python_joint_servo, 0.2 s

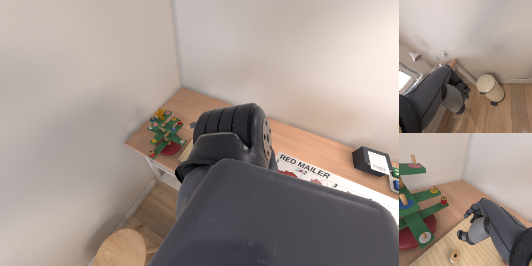R joints -29 -1 52 114 19 -43 35, 254 -562 135, 43 -2 -90, 27 -95 15, 22, tips 15 21 124, 15 73 126, 6 43 74, -10 40 66, -22 39 60. L joints 9 79 -75 121 -28 -64 125, 337 410 118, 23 12 -97, -88 -41 -26, 0, tips 21 -44 80, 18 -48 125, 6 -43 74, -10 -40 66, -22 -39 60. Torso joints 882. Base. Head -71 52. Camera 74 -71 786, 20 -58 -79, -95 -32 0
right.servo_j([-0.505, -0.021, 0.902, 1.990, 0.331, -0.755, 0.612])
right.gripper.move(0.022)
right.move_thumb(0.015, 0.021, 0.124)
right.move_index(0.015, 0.073, 0.126)
right.move_middle(0.006, 0.043, 0.074)
right.move_ring(-0.010, 0.040, 0.066)
right.move_little(-0.022, 0.039, 0.060)
left.servo_j([0.153, 1.383, -1.306, 2.103, -0.481, -1.123, 2.178])
left.gripper.move(0.000)
left.move_thumb(0.021, -0.044, 0.080)
left.move_index(0.018, -0.048, 0.125)
left.move_middle(0.006, -0.043, 0.074)
left.move_ring(-0.010, -0.040, 0.066)
left.move_little(-0.022, -0.039, 0.060)
torso.move(0.882)
base.move(0.000, 0.000, 0.000)
head.move(-1.240, 0.909)

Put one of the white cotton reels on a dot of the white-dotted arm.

right.servo_j([-0.589, -0.017, 0.861, 1.995, 0.440, -0.754, 0.577])
right.gripper.move(0.021)
right.move_thumb(0.015, 0.022, 0.124)
right.move_middle(0.006, 0.044, 0.074)
right.move_little(-0.021, 0.039, 0.059)
left.move_thumb(0.022, -0.045, 0.081)
left.move_index(0.017, -0.048, 0.125)
left.move_middle(0.006, -0.043, 0.075)
